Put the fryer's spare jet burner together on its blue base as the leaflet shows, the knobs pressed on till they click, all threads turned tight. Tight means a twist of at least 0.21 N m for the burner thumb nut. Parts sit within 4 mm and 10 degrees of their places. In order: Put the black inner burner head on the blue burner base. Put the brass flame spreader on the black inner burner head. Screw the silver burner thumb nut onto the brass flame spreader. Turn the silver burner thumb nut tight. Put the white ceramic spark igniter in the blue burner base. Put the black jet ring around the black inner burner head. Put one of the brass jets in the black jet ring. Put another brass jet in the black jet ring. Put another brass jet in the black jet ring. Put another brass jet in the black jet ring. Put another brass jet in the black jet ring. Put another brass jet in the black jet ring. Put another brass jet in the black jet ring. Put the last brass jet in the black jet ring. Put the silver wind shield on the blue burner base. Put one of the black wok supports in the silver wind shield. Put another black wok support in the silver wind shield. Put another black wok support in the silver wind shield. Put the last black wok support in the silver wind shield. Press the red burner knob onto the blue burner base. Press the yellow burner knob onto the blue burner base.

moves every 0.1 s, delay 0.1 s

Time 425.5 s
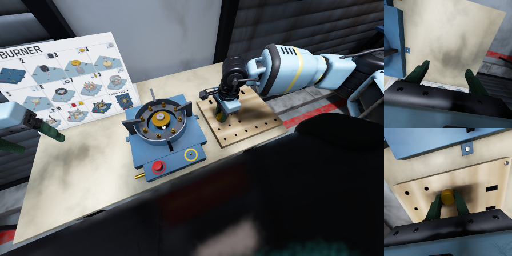C558 R530614332500600500462500593030e606549316 L398583286500600500407500463087e367535216 E478558

hold
R498496498
R493486492
R487480483
R478485471
R472493463e474496513
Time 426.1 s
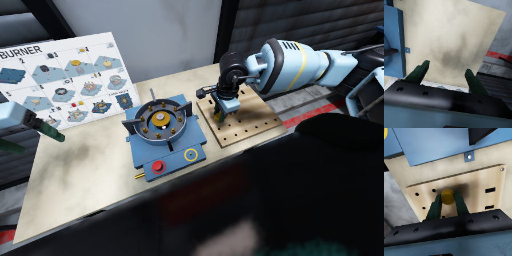C558 R525607325500600500462500593030e602547318 L398583286500600500407500463087e367535216 E478558

R470496461e470497514
R470497460e467502513
R470497460
R470498460
R470497461
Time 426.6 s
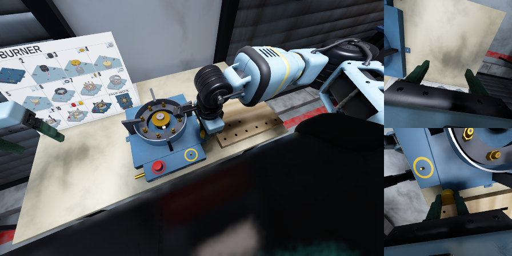C558 R509605303500600500462500593030e583548325 L398583286500600500407500463087e367535215 E478558

R473500464
R480506473
R488509484
R495506493
hold
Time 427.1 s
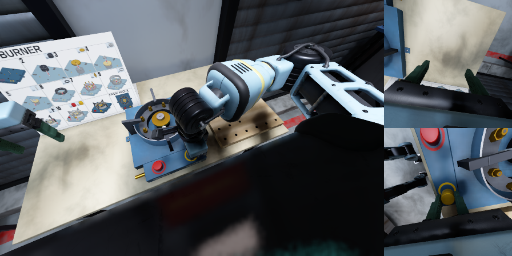C558 R499607290500600500462500593030e568551326 L398583286500600500407500463087e367535215 E478558

hold
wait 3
R500502500
R500504500
R500506500
R501506500
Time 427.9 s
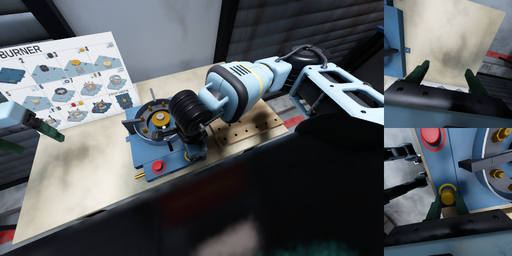C558 R499608290500600499462501593030e568552326 L398583286500600500407500463087e367535215 E478558

R501506500
R500505500
R500506500
R500506500
R500507500
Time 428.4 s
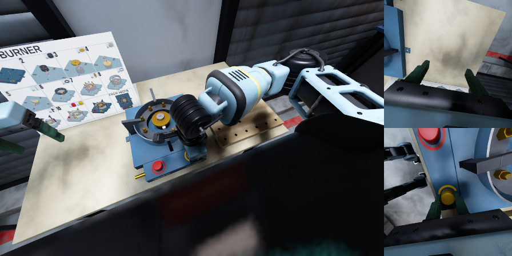C558 R500611290500600500462500593030e568553326 L398583286500600500407500463087e367535216 E478558

R500509500
R500512500
R500514500e500504499
R500500501
hold
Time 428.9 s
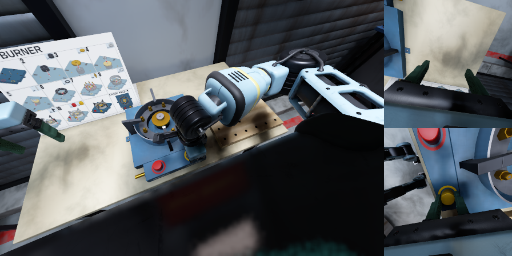C558 R499612290500600500462500593030e568553326 L398583286500600500407500463087e367535216 E478558

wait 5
R500498500
hold
hold
R500500500
hold
hold
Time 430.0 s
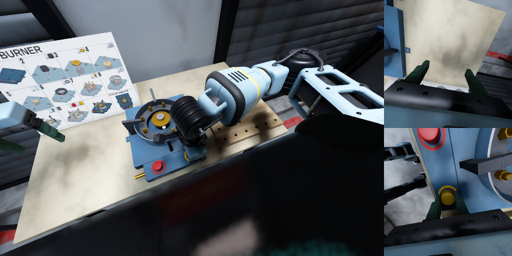C558 R499612290500600500462500593030e568553326 L398583286500600500407500463087e367535216 E478558

hold
R500500500500500500530
hold
hold
hold
hold
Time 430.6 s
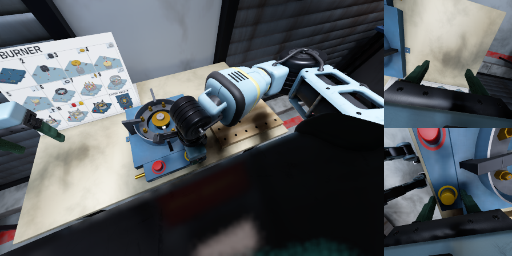C558 R499612290500600500462500593060e568553326 L398583286500600500407500463087e367535216 E478558

hold
R501494500
R502478501
R503463503
R507455505
R511452507
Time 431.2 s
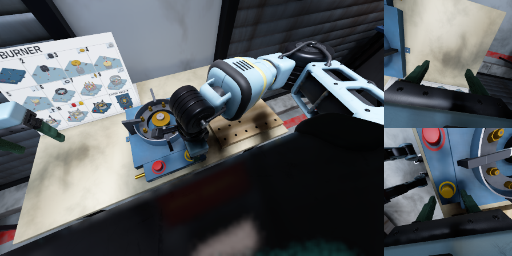C558 R500601291500600500462500593060e570545327 L398583286500600500407500463087e367535216 E478558

R515452509
R516457510e519473497
R515469510
R511481508
R506492505
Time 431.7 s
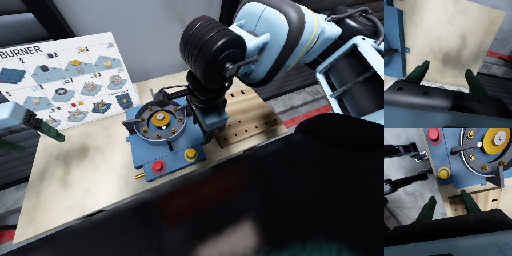C558 R508579296499600500462500593060e580534326 L398583286500600500407500463087e367535216 E478558

R501498501
hold
hold
hold
hold
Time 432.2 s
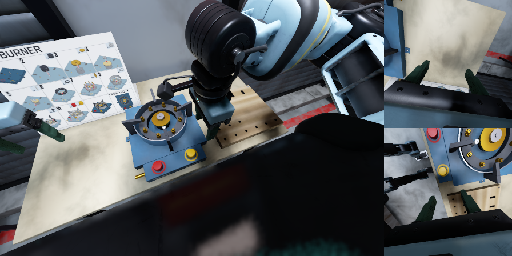C558 R509578297500600500462500593060e580534325 L398583286500600500407500463087e367535216 E478558

hold
hold
hold
hold
hold
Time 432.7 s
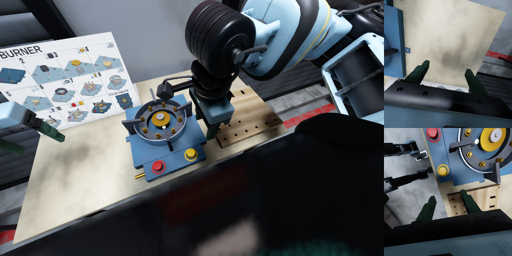C558 R509578297500600500462500593060e580534325 L398583286500600500407500463087e367535216 E478558

hold
hold
hold
hold
hold
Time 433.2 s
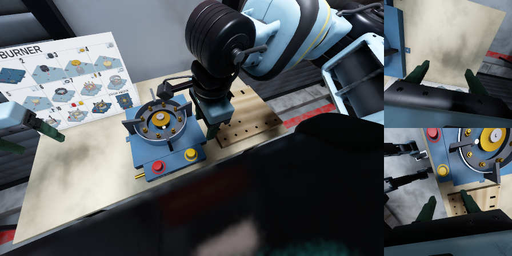C558 R509578297500600500462500593060e580534325 L398583286500600500407500463087e367535216 E478558

done
